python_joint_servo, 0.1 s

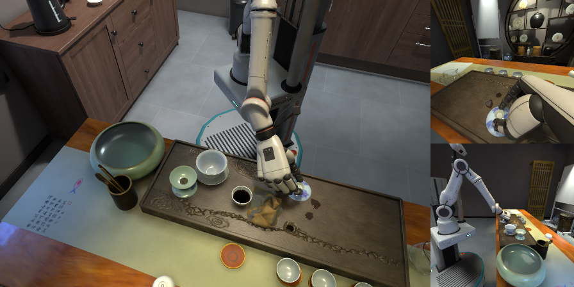R joints -60 18 128 108 32 -96, 210 569 789, -49 38 -79, 61 79 1, 12, tips 22 42 177, 22 88 179, 9 62 105, -14 57 93, -30 55 84. Torso joints 385. Camera 686 895 1623, -29 -56 -78, -89 45 1
arm.servo_j([-1.044, 0.314, 2.231, 1.888, 0.552, -1.673])
arm.gripper.move(0.012)
arm.move_thumb(0.022, 0.042, 0.177)
arm.move_index(0.022, 0.088, 0.179)
arm.move_middle(0.009, 0.062, 0.105)
arm.move_ring(-0.014, 0.057, 0.093)
arm.move_little(-0.030, 0.055, 0.084)
torso.move(0.385)

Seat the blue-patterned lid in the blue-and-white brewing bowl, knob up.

arm.servo_j([-1.044, 0.315, 2.231, 1.884, 0.550, -1.668])
arm.gripper.move(0.000)
arm.move_thumb(0.022, 0.051, 0.175)
arm.move_index(0.023, 0.079, 0.176)
arm.move_middle(0.009, 0.061, 0.101)
arm.move_ring(-0.014, 0.057, 0.090)
arm.move_little(-0.029, 0.055, 0.081)
